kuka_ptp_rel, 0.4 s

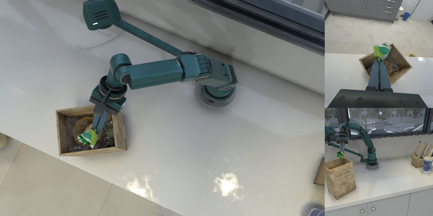R joints 51 22 50 28 74 132, 310 -279 301, 68 -13 -72, -9 -99 9, 2. Camera 307 -69 1187, -14 -7 -99, -40 92 -1

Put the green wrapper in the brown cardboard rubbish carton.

PTP_REL {A1 -4.12, A2 6.53, A3 3.37, A4 -9.24, A5 -6.75, A6 5.38}
GRIP(0.0)
